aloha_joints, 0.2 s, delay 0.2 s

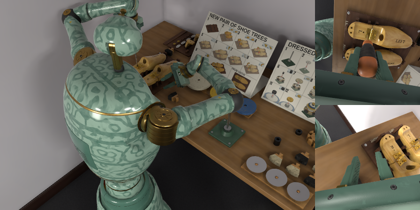R joints 89 12 -93 86 -70 70 -132, 376 116 961, -51 60 -62, 31 80 51, 33. L joints 129 76 -101 121 150 -127 7, 383 358 1079, 1 1 -100, 99 11 1, 29. Torso joints 299. Base. Camera -345 -805 1982, 41 57 -71, 77 -63 -6
[2.249, 1.335, -1.771, 2.118, 2.612, -2.211, 0.120, 0.26, 1.551, 0.206, -1.621, 1.507, -1.228, 1.228, -2.303, 0.30, 0.299, 0.000, 0.000, 0.000]

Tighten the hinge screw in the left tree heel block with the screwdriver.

[2.121, 1.343, -1.634, 2.119, 2.628, -2.255, -0.810, 0.17, 1.550, 0.206, -1.622, 1.507, -1.228, 1.228, -2.304, 0.30, 0.299, 0.000, 0.000, 0.000]
